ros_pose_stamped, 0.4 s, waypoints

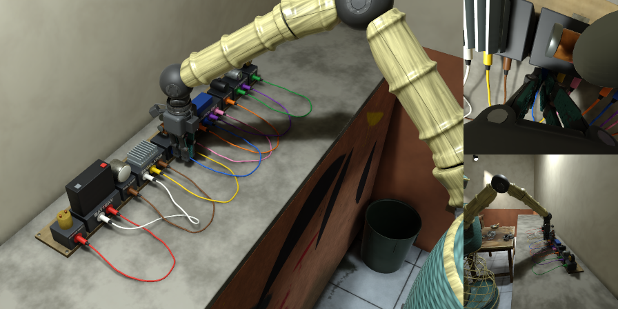R 830 -312 1066, -1 0 -100, -18 -98 0, 10. Base. Camera 285 650 2053, 29 -68 -67, -92 -39 0
pose: {position: {x: 0.8300, y: -0.3119, z: 1.0656}, orientation: {x: 0.996, y: -0.090, z: -0.007, w: 0.002}}
gripper: {position: 0.0097}
base: {forward: 0.0000, left: 0.0000, turn_left: 0.000}

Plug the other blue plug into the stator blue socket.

pose: {position: {x: 0.8295, y: -0.3124, z: 1.0651}, orientation: {x: 0.996, y: -0.089, z: 0.007, w: -0.001}}
gripper: {position: 0.0208}
base: {forward: 0.0003, left: 0.0000, turn_left: 0.000}
